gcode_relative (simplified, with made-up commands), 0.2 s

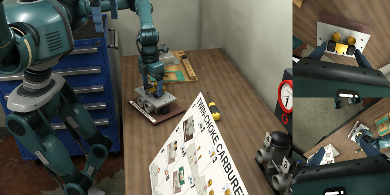R 389 -148 411, 0 0 -100, 0 100 0, 110. L 478 2 101, 2 3 -100, 76 -66 0, 89. Base. Camera 738 -925 674, -25 80 -54, 96 26 -5

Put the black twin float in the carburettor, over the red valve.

T2 G91 G1 X0.0 Y0.0 Z0.0 A0.0 B0.0 C0.0 S99.2
